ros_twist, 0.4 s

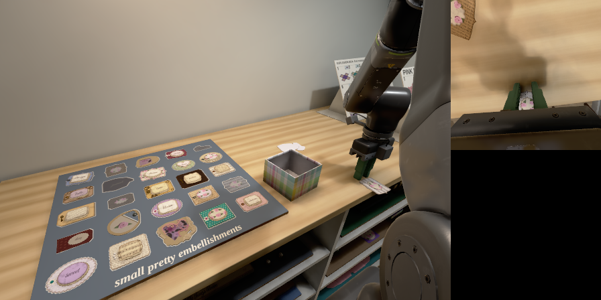R 357 -399 12, 0 0 -100, -7 -100 0, 21. Base. Camera 84 215 403, 77 -41 -49, -48 -88 -1

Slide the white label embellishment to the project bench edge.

twist: {linear: {x: -0.001, y: -0.001, z: 0.015}, angular: {x: 0.00, y: 0.00, z: 0.00}}
gripper: {position: 0.061}
cmd_vel: {linear: {x: 0.000, y: 0.000}, angular: {z: 0.000}}
